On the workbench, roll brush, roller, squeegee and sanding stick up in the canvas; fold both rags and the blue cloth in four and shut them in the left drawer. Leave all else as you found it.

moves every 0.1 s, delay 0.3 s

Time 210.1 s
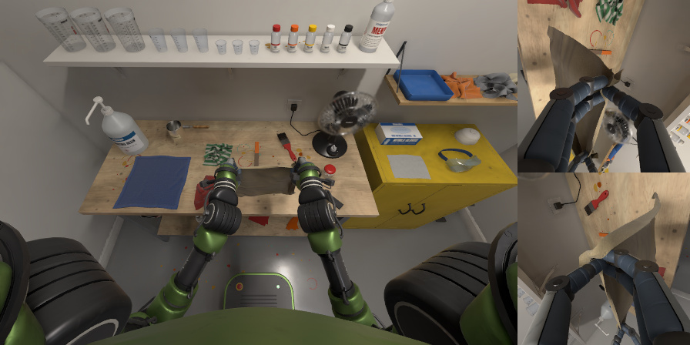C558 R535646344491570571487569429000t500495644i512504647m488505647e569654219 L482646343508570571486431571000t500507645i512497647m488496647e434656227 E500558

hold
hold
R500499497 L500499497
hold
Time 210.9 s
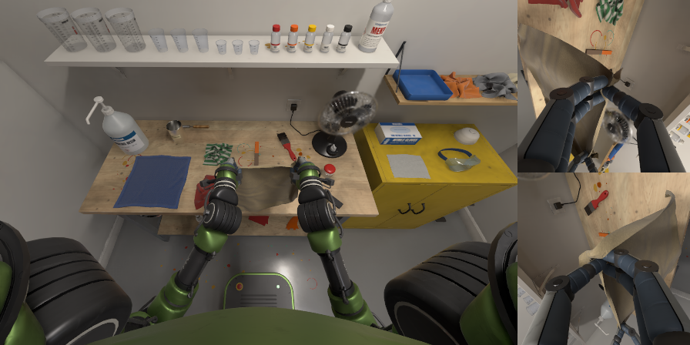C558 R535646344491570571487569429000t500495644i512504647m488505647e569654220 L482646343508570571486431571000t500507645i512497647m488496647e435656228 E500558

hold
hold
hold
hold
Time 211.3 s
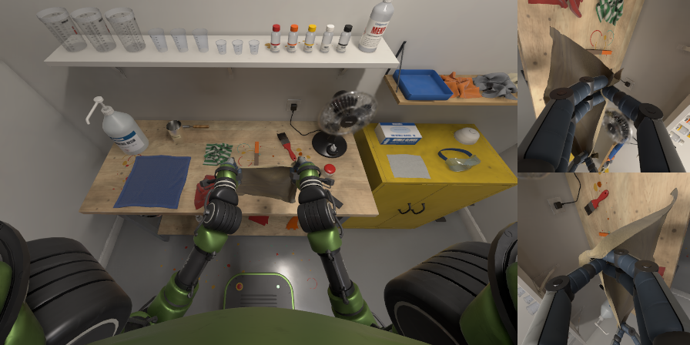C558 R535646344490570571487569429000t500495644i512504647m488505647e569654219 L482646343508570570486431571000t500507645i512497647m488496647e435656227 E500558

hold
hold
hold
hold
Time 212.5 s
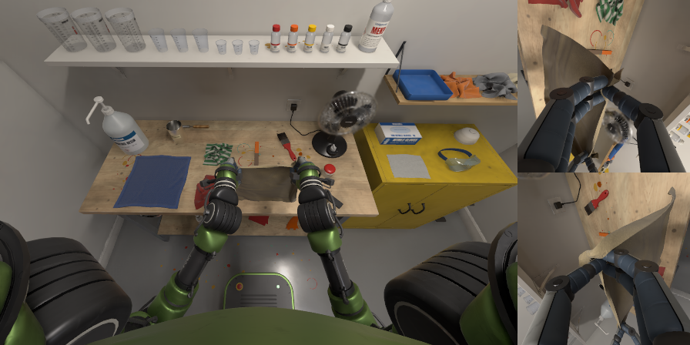C558 R535646344490570571487569429000t500495644i512504647m488505647e569654220 L482646343508570571486431571000t500507645i512497647m488496647e435656228 E500558

hold
hold
hold
hold
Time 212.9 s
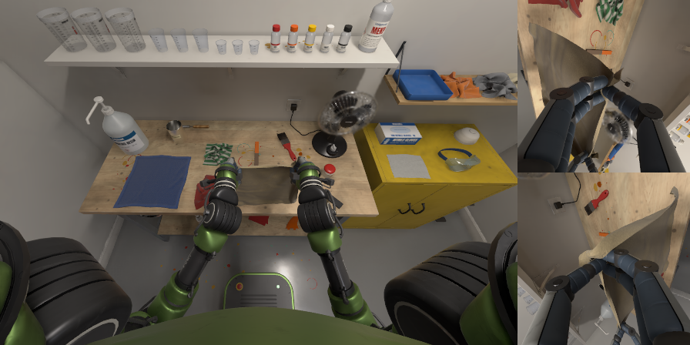C558 R535646344490570571487569429000t500495644i512504647m488505647e569654220 L482646343508570571486431571000t500507645i512497647m488496647e435656228 E500558

hold
hold
hold
hold
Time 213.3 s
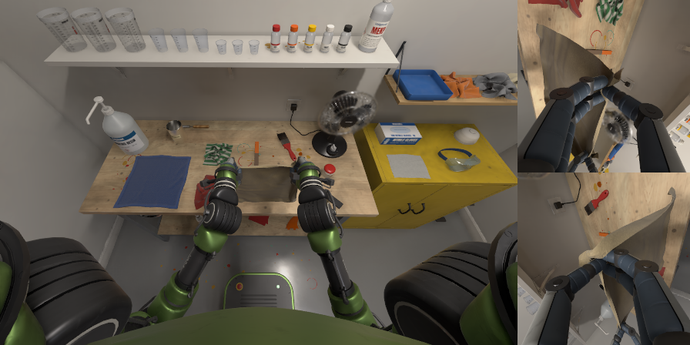C558 R535646344490570571487569429000t500495644i512504647m488505647e569654220 L482646343508570571486431571000t500507645i512497647m488496647e435656228 E500558

hold
hold
hold
hold
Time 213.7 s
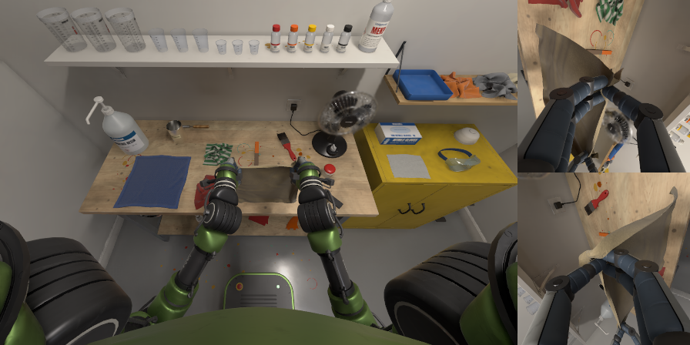C558 R535646344490570571487569429000t500495644i512504647m488505647e569654220 L482646343508570571486431571000t500507645i512497647m488496647e435656228 E500558

hold
hold
hold
hold
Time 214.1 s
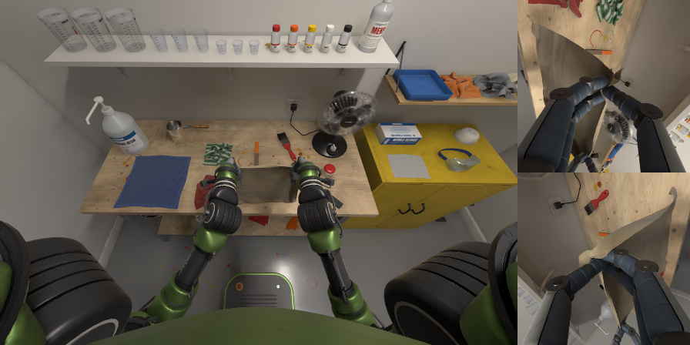C558 R535646344490570571487569429000t500495644i512504647m488505647e569654220 L482646343508570571486431571000t500507645i512497647m488496647e435656228 E500558

hold
hold
R501506496 L500506497
R502513493 L501513494
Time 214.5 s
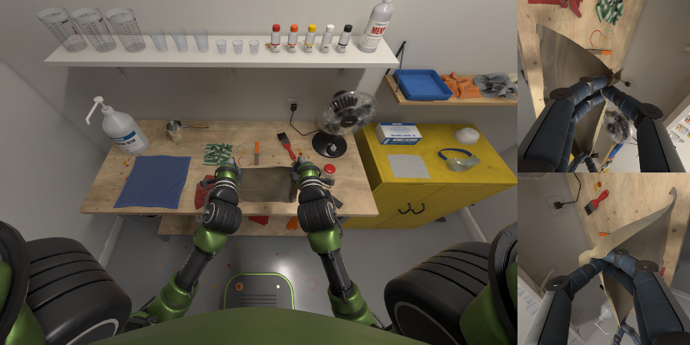C558 R535646344490570571487569429000t500495644i512504647m488505647e569654220 L482646343508570571486431571000t500507645i512497647m488496647e435656228 E500558

R502523491 L501523493
R502530494499501500500 L501530495499500500500
R502533501498501500500 L500533503498500500500
R501534510496500500500 L500534511496500500500
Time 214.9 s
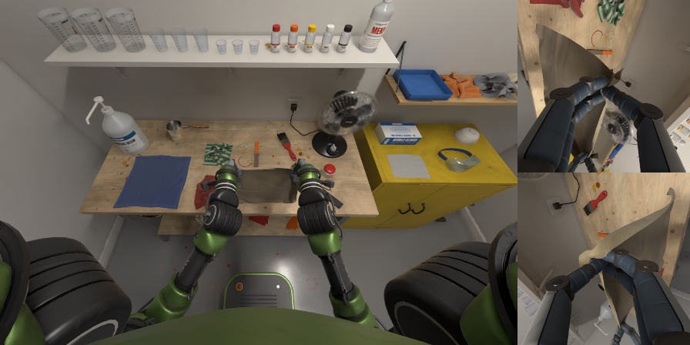C558 R535648343490570571487569429000t500495644i512504647m488505647e569653218 L482648342508570571486431571000t500507645i512497647m488496647e434655227 E500558

R501533518495500500500 L499532518495500500500
R500531522494500499500 L499530522494500500500
R501529525493501499500 L499528525493500500500
R501527526492501499500 L500526527492500501500
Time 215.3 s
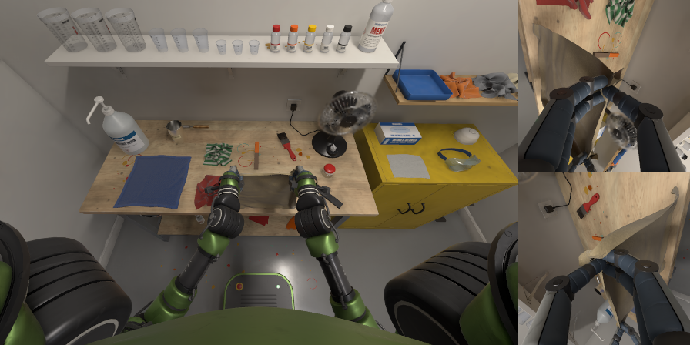C558 R535659344491572569486567427000t500495644i512504647m488505647e570652216 L483660344508572569486433573000t500507645i512497647m488496647e432655225 E500558

R501525528492501499500 L499524528492499501500
R500523529492501499500 L499523529492499501500
R500523529492501499500 L499523529492499500500
R501523529491500500500 L499523529492500500500
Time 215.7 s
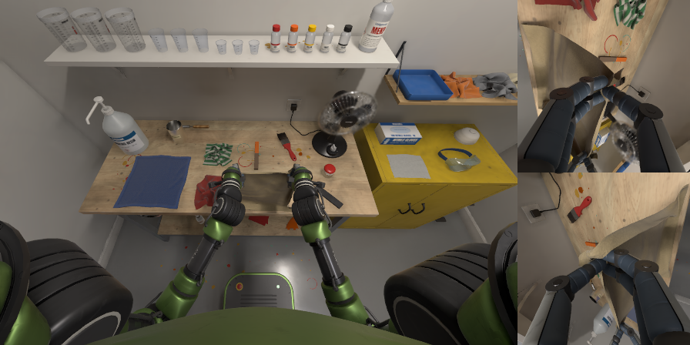C558 R535669352492578563487561422000t500495644i512504647m488505647e566655222 L483669352508578562486439578000t500507645i512497647m488496647e438656230 E500558

R501523529491500500500 L499523528491500501500
R501523529491500499500 L499523528491500501500
R500523528491501499500 L499523528491499501500
R501523528491501499500 L499523528491499501500
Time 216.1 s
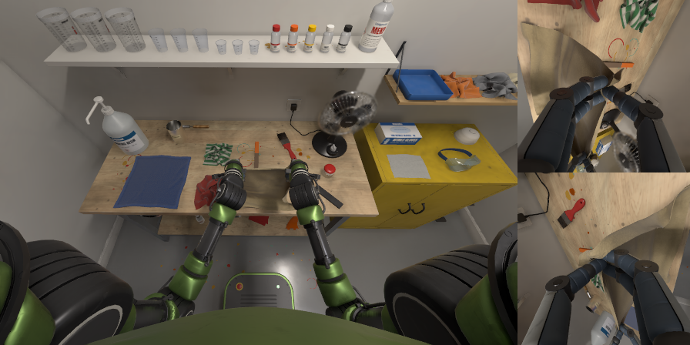C558 R535677362492583555487554417000t500495644i512504647m488505647e561657234 L483677362507583555486446583000t500507645i512497647m488496647e444658239 E500558

R501523528491501499500 L499523528491499501500
R501523528491500499500 L499523527491500501500
R501521525492500499500 L499521525492500500500
R501519522493501500500 L499519521493500500500
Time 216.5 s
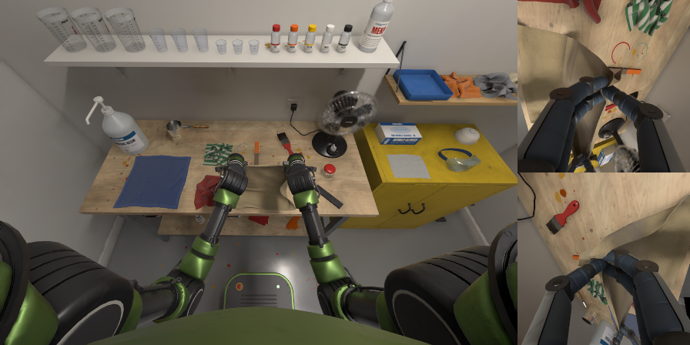C558 R535685372494589546486545411000t500495644i512504647m488505647e557658246 L483685372506589546486456588000t500507645i512497647m488496647e449658250 E500558

R500514516495501500500 L498514516495499500500
R500511511496500500500 L498510511496499500500
R500506506 L498506506
hold
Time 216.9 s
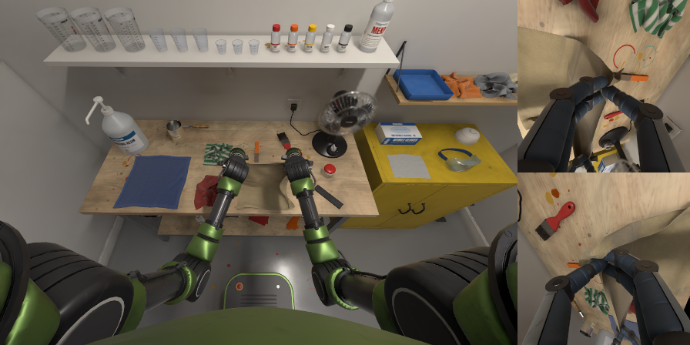C558 R535693380494593537486536408000t500495644i512504647m488505647e555657258 L483693380506593537486464592000t500507645i512497647m488496647e453657260 E500558

hold
hold
L499500500
hold
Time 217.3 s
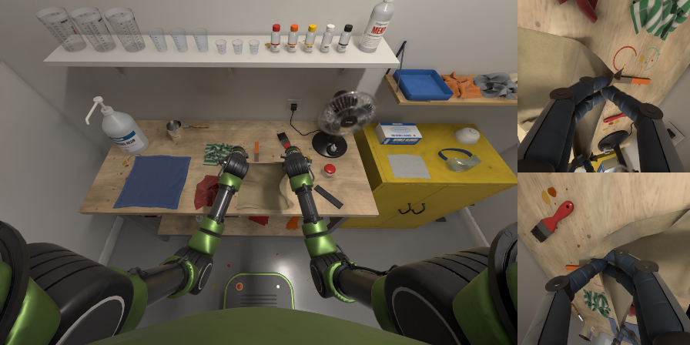C558 R535695382494594535487534407000t500495644i512504647m488505647e554656262 L482695382505594535485466593000t500507645i512497647m488496647e454656264 E500558

hold
hold
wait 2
R501500498 L499500498 B501500500
R501500496 L499500496 B503500500
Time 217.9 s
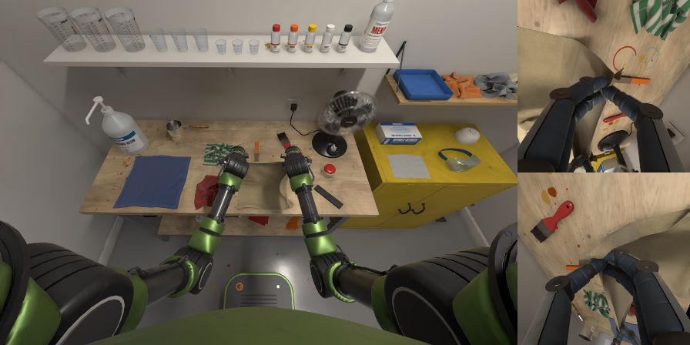C558 R535695383494593535487534407000t500495644i512504647m488505647e554656262 L482695382505594535485466593000t500507645i512497647m488496647e454656265 E500558

R501501494 L499501494 B505500500
R501501493 L499501493 B506500500
R501501491 L499501491 B507500500
R501500489 L499500489 B509500500
R501500486 L499500486 B511500500
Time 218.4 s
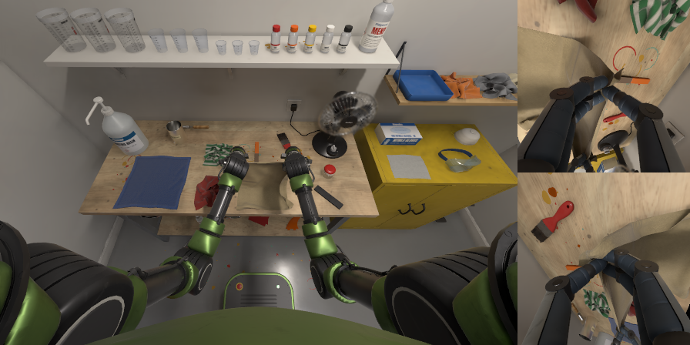C558 R535695382494593535487534407000t500495644i512504647m488505647e554657262 L482695382505594535485466593000t500507645i512497647m488496647e454656265 E500558

R501501485 L499500485 B512500500
R501500484 L499501484 B513500500
R500501482 L499500483 B514500500
R500500481 L499501481 B515500500
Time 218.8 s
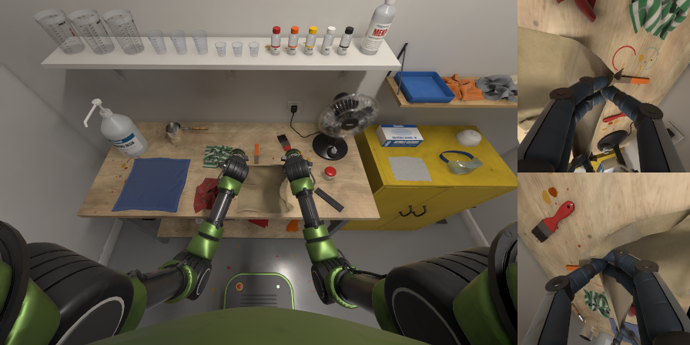C558 R535695378494593535487534407000t500495644i512504647m488505647e555657258 L482695378506594535485466593000t500507645i512497647m488496647e453657261 E500558

R501501480499501500500 L499500480 B515500500
R501500480 L499501479 B516500500
R501500479 L499500479 B516500500
R501500479 L499501479 B516500500
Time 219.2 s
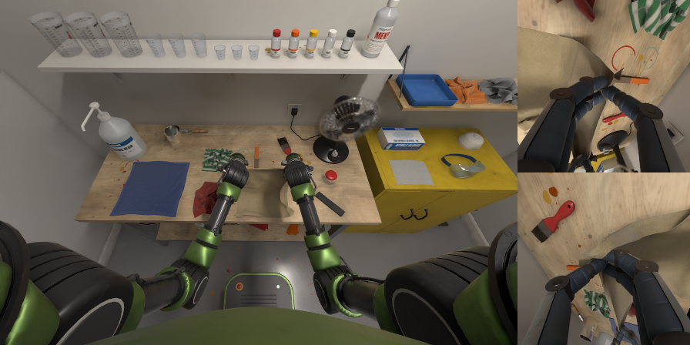C558 R535695373494593535487534407000t500495644i512504647m488505647e556658253 L482695373505594535485466593000t500507645i512497647m488496647e451657256 E500558

R501501479 L499500479 B516500500
R500501479 L499500479 B516500500
R500501479 L499501480 B516499500
R501500480 L499501480 B515499500
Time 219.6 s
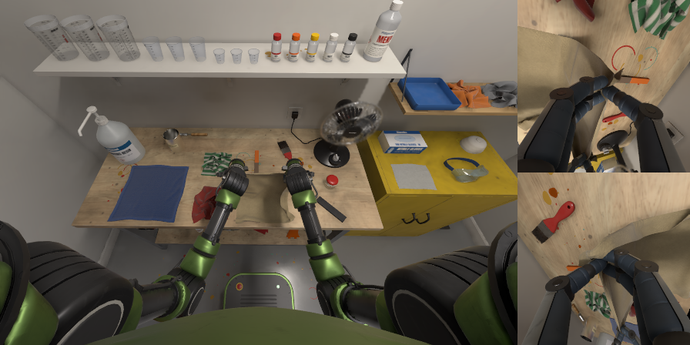C558 R535695366494594535486534407000t500495644i512504647m488505647e557658247 L483695366505594535485466593000t500507645i512497647m488496647e449658250 E500558

R501500481 L499501481 B514500500
R501500482 L499500482 B513500500
R500501483 L499500483 B513500500
R500501484 L499500484 B512500500
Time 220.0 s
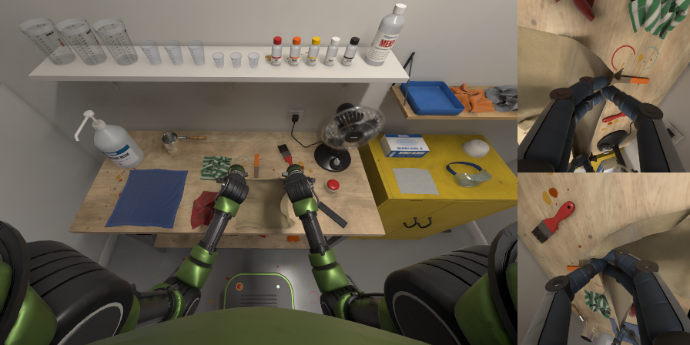C558 R535695359494594535486534407000t500495644i512504647m488505647e559658240 L483695359505594535485466593000t500507645i512497647m488496647e447658244 E500558

R501501486 L499500487 B510500500
R501501488 L499501488 B508500500
R501500490 L499500490 B507500500
R501500491 L499500491 B505500500
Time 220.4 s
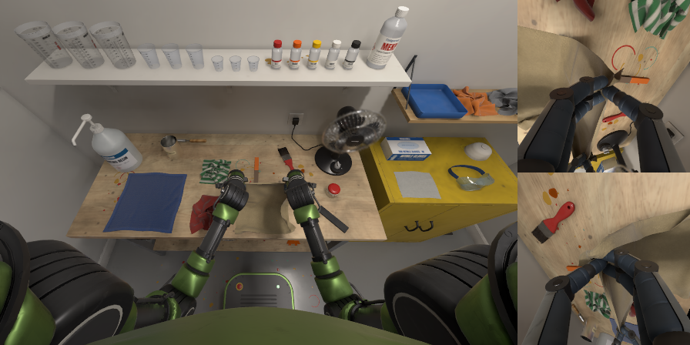C558 R535695353494594535486534407000t500495644i512504647m488505647e560658235 L483695353505594535485466593000t500507645i512497647m488496647e445658240 E500558

R501500494 L499500493 B504500500
hold
hold
R500501498
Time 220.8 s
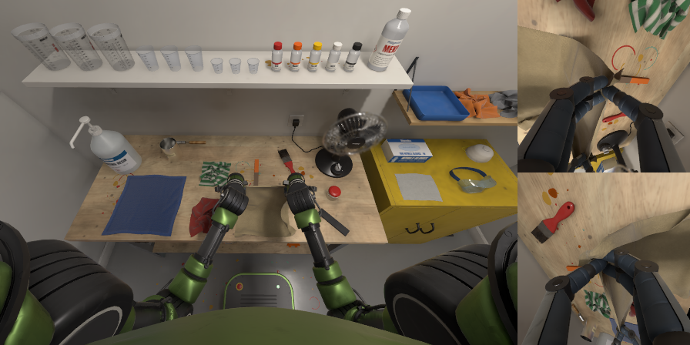C558 R535695350494594535486534407000t500495644i512504647m488505647e561657232 L482695350505594535485466593000t500507645i512497647m488496647e443658237 E500558

hold
hold
hold
hold
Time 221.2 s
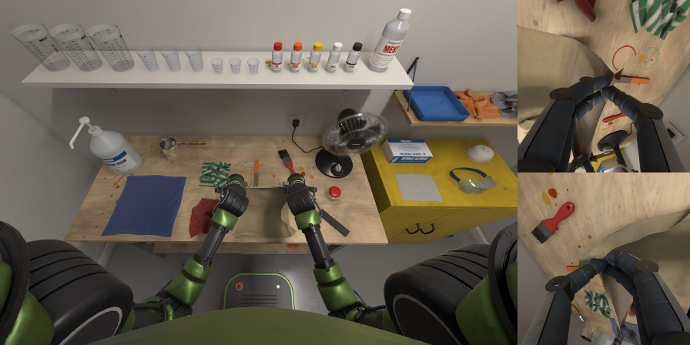C558 R535695349494594535486534407000t500495644i512504647m488505647e562657232 L483695349505594535485466593000t500507645i512497647m488496647e443658237 E500558

R500503505499500500500 L500503504499500500500
R500507510497500500500 L500507510497500500500
R500513518496500499500 L499513518495500501500
R500517524494500499500 L498517524494500501500
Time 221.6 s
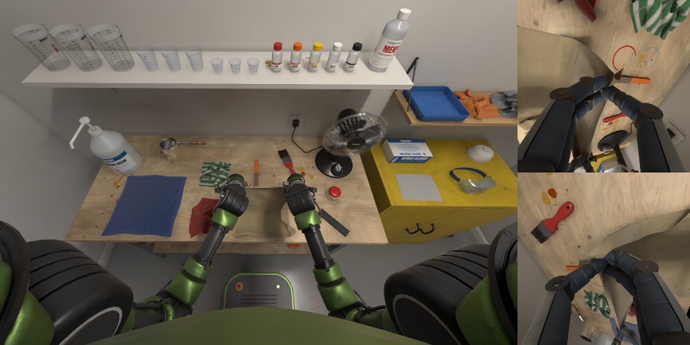C558 R535695349494594535486533407000t500495644i512504647m488505647e562657232 L482695349505594535485466593000t500507645i512497647m488496647e443658237 E500558

R500519527493500499500 L499519527494500501500
R501520528493500499500 L499519528494500501500
R501520527493500499500 L499519528493500501500
R501519526494501499500 L499519527493500500500
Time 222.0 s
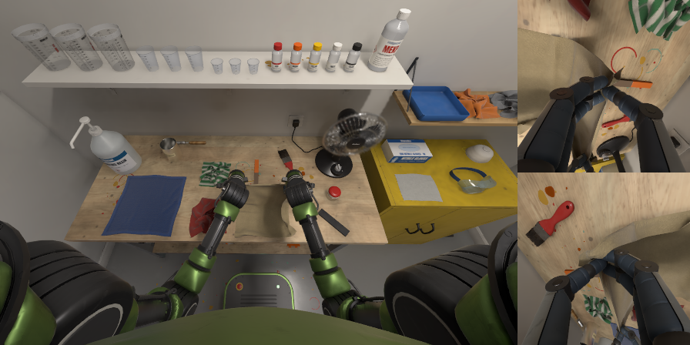C558 R535699356495595529487529405000t500495644i512504647m488505647e559658239 L482700356505595529486472595000t500507645i512497647m488496647e446658243 E500558

R500519527494501499500 L499519527493499501500
R500519527493500499500 L498520527493499501500
R500520528492500499500 L499520527493500501500
R501520528491500498500 L499521527492500501500
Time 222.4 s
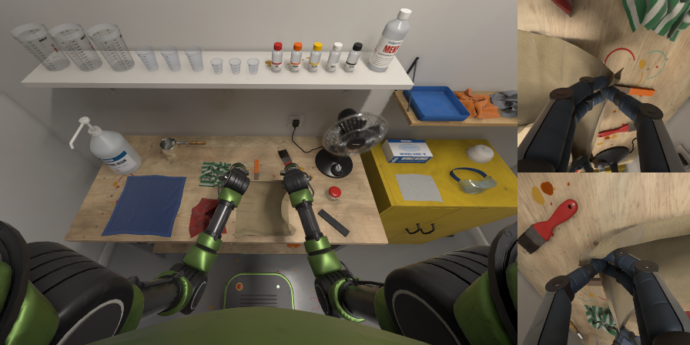C558 R535707365496598521486521403000t500495644i512504646m488505647e556658251 L482707365504598521486480597000t500507645i512497647m488496647e451658254 E500558

R501520528491500498500 L499520528491500502500
R501520527491500498500 L500520528491500502500
R500520527491500498500 L499519528491500502500
R500519527491501498500 L499519527491500502500
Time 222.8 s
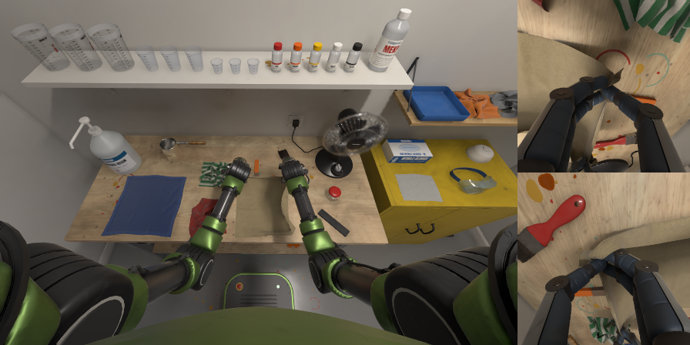C558 R535714375497599512487511402000t500495644i512504646m488505647e553656265 L482714375503599512486489598000t500507645i512497646m488496647e455655267 E500558

R500516525491501499500 L499516525491499501500
R501514522492500499500 L499514521491499501500
R501511517493500500500 L499510517493500500500
R501507512495500500500 L499507512495500500500
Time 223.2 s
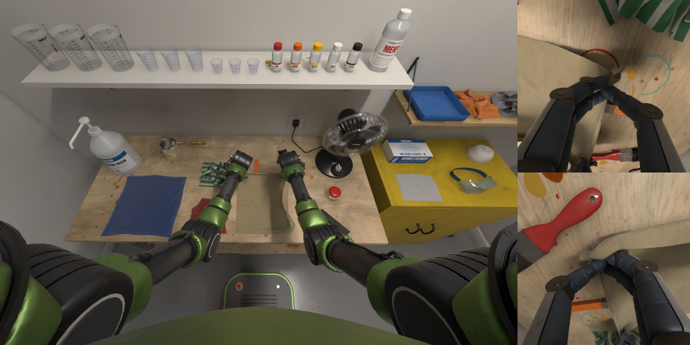C558 R535721384500600500487500401000t500495644i512504646m488505647e550650281 L482721384500600500486500599000t500507645i512497646m488496647e459649283 E500558

R501503506497500500500 L499503506497500500500
hold
hold
L499499498
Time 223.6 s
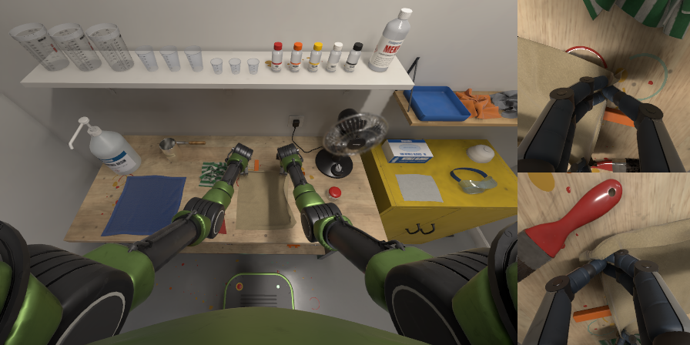C558 R535725390500600492487492401000t500495644i512504646m488505647e548643294 L482725390500600492486508599000t500507645i512497646m488496647e462640296 E500558

hold
hold
hold
hold
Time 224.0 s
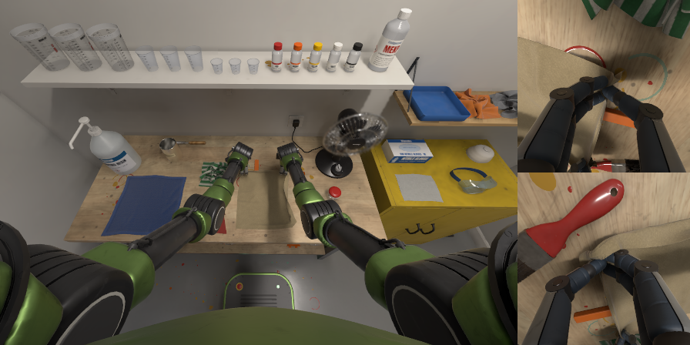C558 R535725391500600492487492401000t500495644i512504646m488505647e548642296 L482725391500600491486509599000t500507645i512497646m488496647e463639299 E500558

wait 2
Rt500529480i500476485m500475485 Lt500470480i500524485m500526484
R500499499t500517489i500488492m500487492 L499498499t500482489i500512492m500514491
R500499500t500493499i500510499m500508499 L499498500t500506498i500490499m500491498
R500498500t500477501i500518500m500522500 L499498501t500521500i500479500m500480499
R501498500t500474502i500522501m500524501 Lt500524502i500474501m500475500
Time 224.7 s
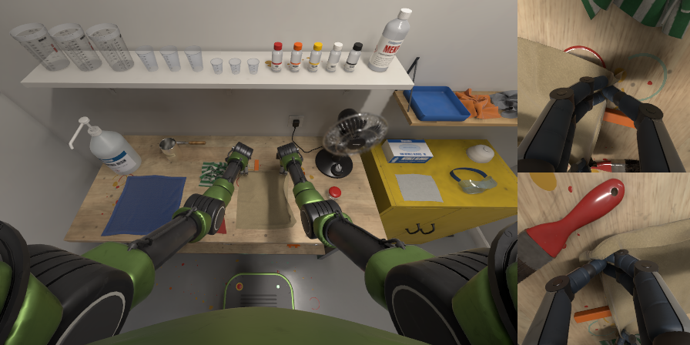C558 R535725391500600492487492401000t500495644i512504646m488505647e548642296 L482725391500600491486509599000t500507645i512497646m488496647e463639299 E500558

R500498500i500518501m500518501 L500498500t500518502i500481501m500481501
R500498500t500493500m500507500 L500497500t500507501i500492501m500491501
R500498500t500499500i500504500 Lt500501500i500498500m500498500
R500498500 L500498500
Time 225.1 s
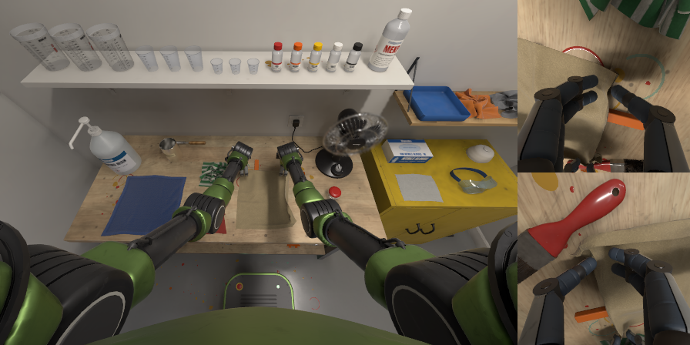C558 R535725391500600492487492401025t500477645i512518646m488521647e548641297 L482725391500600491486509599026t500523645i512480646m488480646e463638300 E500558

R500498500 L500498500
R499498500
hold
hold
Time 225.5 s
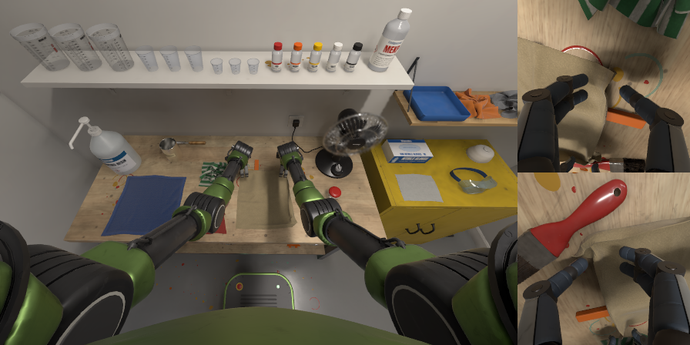C558 R535725392500600491487492401040t500470645i512528646m488528647e548641298 L482725392500600491486509599041t500530646i512472647m488472646e463638300 E500558

hold
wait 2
R501489498 L499491498
R503478498500501500500 L498481498
R506468497501503500500 L495469498501500499500
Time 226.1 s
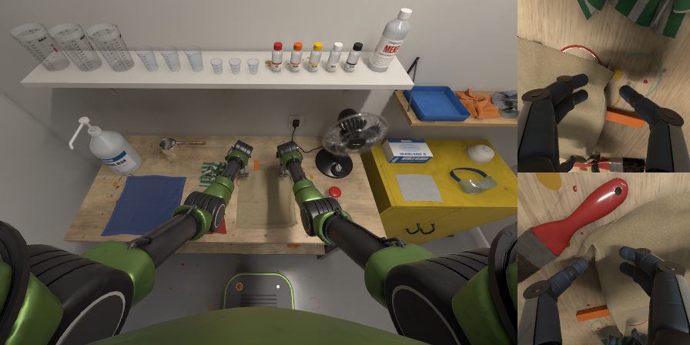C558 R535724392500600491487492401040t500470645i512528646m488528647e547641298 L482724392500600491486509599040t500529645i512472646m488472646e463638300 E500558

R511464493501507501500 L490460497503500498500
R518467484503512502500 L481459492506499496500
R524474473503515503500 L472461486508499494500
R528482463504516502500 L466468481509499494500
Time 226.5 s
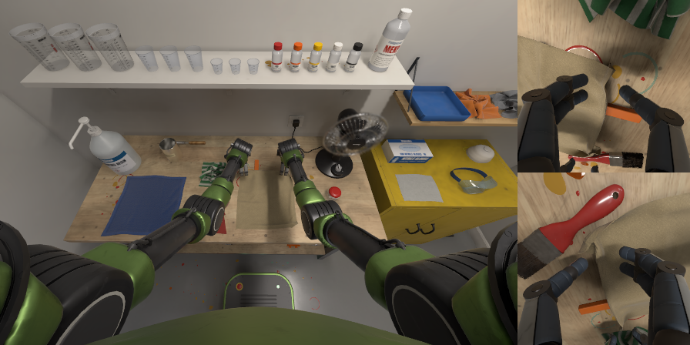C558 R536719392500600492485492401040t500470645i512528646m488528647e548642295 L481719392500600492486508599040t500529645i512472646m488472646e462640298 E500558

R529487457503515502500 L463474478508499494500
R530491454503513502500 L462481477507499495500
R530493454502511502500 L462485477506499496500
R529495454502510501500 L462489477506500496500
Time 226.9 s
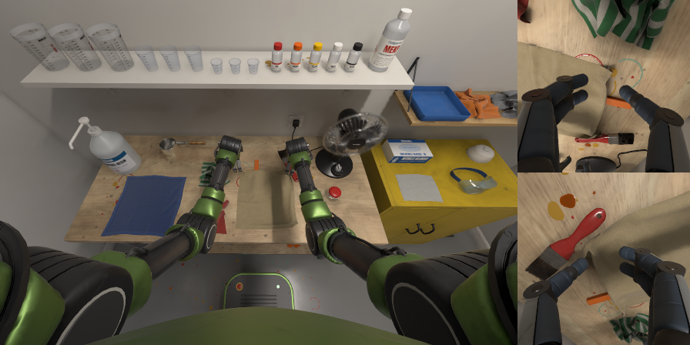C558 R543709385496600496470495405040t500470645i512528646m488528647e552649284 L473706389506600500485501599041t500529645i512472646m488472646e455648286 E500558

R528496454502510501500 L463491477506500496500
R528497454502509501500 L463494477505499497500
R527498454502508501500 L464495477504499497500
R525499457501507501500 L467496479504499498500
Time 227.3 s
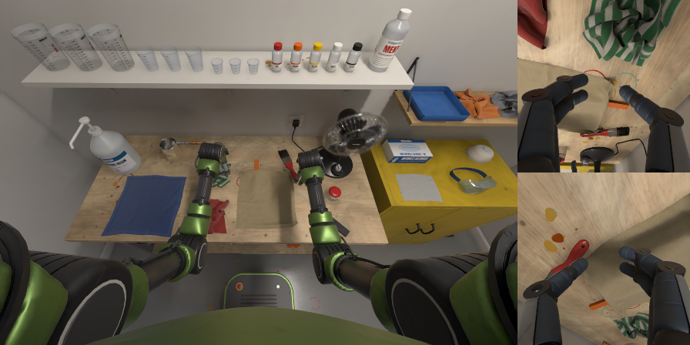C558 R553706369493600501456497410040t500470645i512528646m488528647e556655267 L460700382512599509484493598041t500529645i512472646m488472646e449654273 E500558

R522499463501506501500 L473497482503499498500
R517499471501505501500 L484499488502499499500
R513500479
R507500488500502500500 L498500498
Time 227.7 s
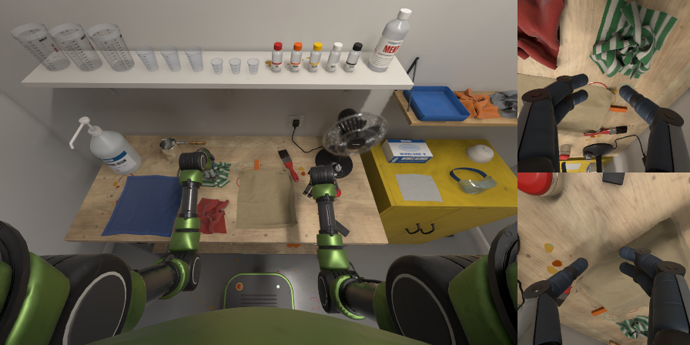C558 R563705354492600504447499415040t500470645i512528646m488528647e558658250 L448698374516598515483488598041t500529645i512472646m488472646e446656263 E500558

hold
hold
R500499498
R500499498
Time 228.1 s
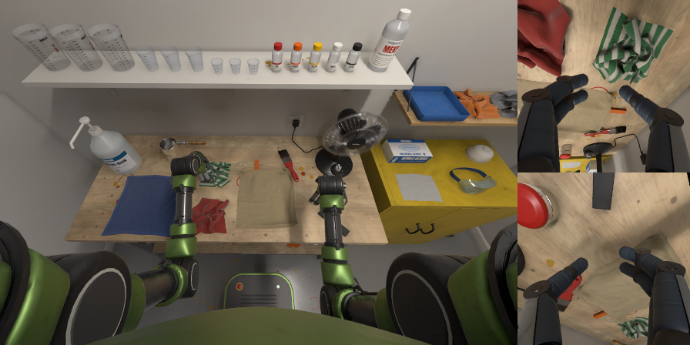C558 R568705346491599506443499418040t500470645i512528646m488528647e557658243 L444698372516597516482487597041t500529645i512472646m488472646e446657260 E500558

hold
Rt500494502i500507502m500506502
Rt500479504i500521504m500521504
Rt500464502i500534502m500531502
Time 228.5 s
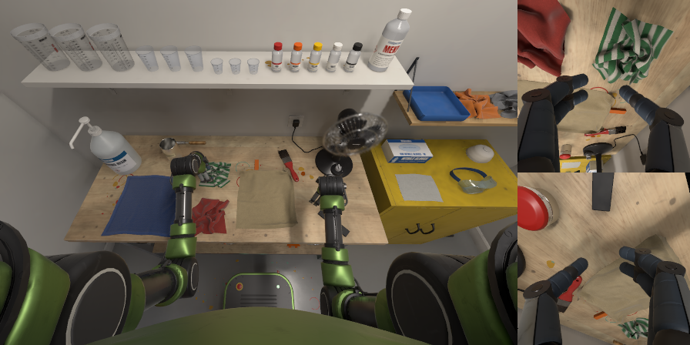C558 R568705345491599505443499418040t500470645i512528646m488528647e557658242 L443698371516597516482487597041t500529645i512472646m488472646e446657260 E500558

Rt500464499i500534499m500538498
Rt500475496i500526496
hold
Rt500495498m500505498
